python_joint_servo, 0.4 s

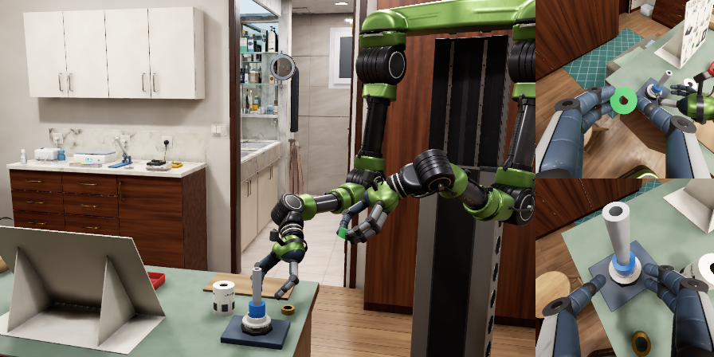R joints 12 2 90 51 -65 54, 626 -248 905, 69 -6 -72, -8 -100 1, 52, tips 0 -35 146, 12 34 146, -12 34 146. L joints -18 7 109 48 -76 67, 594 -50 1082, 70 -35 -62, -45 -89 0, 24, tips 0 21 145, 12 -20 146, -12 -20 146. Torso joints 727. Base. Camera 1543 442 1399, -78 -59 -18, -60 80 1
right.servo_j([0.215, 0.030, 1.566, 0.893, -1.128, 0.936])
right.gripper.move(0.052)
right.move_thumb(0.000, -0.035, 0.146)
right.move_index(0.012, 0.034, 0.146)
right.move_middle(-0.012, 0.034, 0.146)
left.servo_j([-0.320, 0.123, 1.908, 0.841, -1.327, 1.176])
left.gripper.move(0.024)
left.move_thumb(0.000, 0.021, 0.145)
left.move_index(0.012, -0.020, 0.146)
left.move_middle(-0.012, -0.020, 0.146)
torso.move(0.727)
base.move(0.000, 0.000, 0.000)

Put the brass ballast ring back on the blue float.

right.servo_j([0.202, 0.025, 1.654, 0.737, -1.264, 1.377])
right.move_thumb(0.000, -0.036, 0.145)
right.move_middle(-0.012, 0.035, 0.146)
left.servo_j([-0.320, 0.124, 1.908, 0.840, -1.326, 1.177])
left.gripper.move(0.009)
left.move_thumb(0.000, -0.006, 0.132)
left.move_index(0.012, 0.003, 0.137)
left.move_middle(-0.012, 0.002, 0.137)
